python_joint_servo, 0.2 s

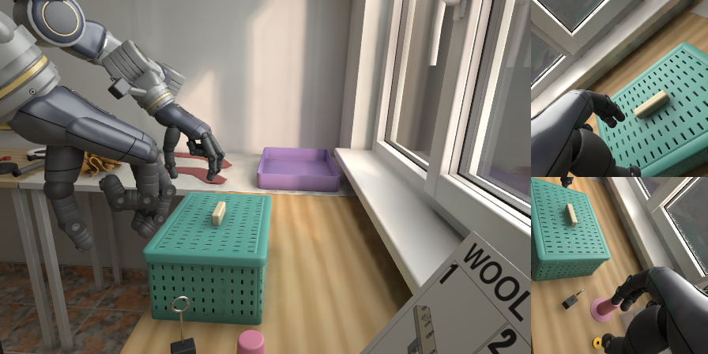R joints 78 55 -74 119 73 -82 -14, 401 -219 253, 0 0 -100, 71 71 0, 38, tips 15 20 124, 24 73 126, 7 73 125, -10 40 66, -22 39 60. L joints 54 64 -105 132 23 -89 77, 381 133 201, 3 0 -100, -100 0 -3, 60, tips 15 -9 124, 24 -84 125, 6 -84 126, -10 -40 65, -22 -40 58. Torso joints 647. Base. Camera 560 -505 403, -5 95 -30, 100 6 2
right.servo_j([1.365, 0.962, -1.296, 2.075, 1.277, -1.437, -0.246])
right.gripper.move(0.038)
right.move_thumb(0.015, 0.020, 0.124)
right.move_index(0.024, 0.073, 0.126)
right.move_middle(0.007, 0.073, 0.125)
right.move_ring(-0.010, 0.040, 0.066)
right.move_little(-0.022, 0.039, 0.060)
left.servo_j([0.949, 1.116, -1.837, 2.305, 0.402, -1.550, 1.347])
left.gripper.move(0.060)
left.move_thumb(0.015, -0.009, 0.124)
left.move_index(0.024, -0.084, 0.125)
left.move_middle(0.006, -0.084, 0.126)
left.move_ring(-0.010, -0.040, 0.065)
left.move_little(-0.022, -0.040, 0.058)
torso.move(0.647)
base.move(0.000, 0.000, 0.000)

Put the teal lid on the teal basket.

right.servo_j([1.363, 0.962, -1.296, 2.072, 1.276, -1.437, -0.246])
right.move_little(-0.021, 0.039, 0.060)
left.servo_j([1.087, 1.146, -1.902, 2.410, 0.396, -1.532, 1.334])
left.move_thumb(0.015, -0.010, 0.124)
left.move_index(0.024, -0.085, 0.125)
left.move_middle(0.006, -0.084, 0.125)
left.move_little(-0.021, -0.040, 0.059)
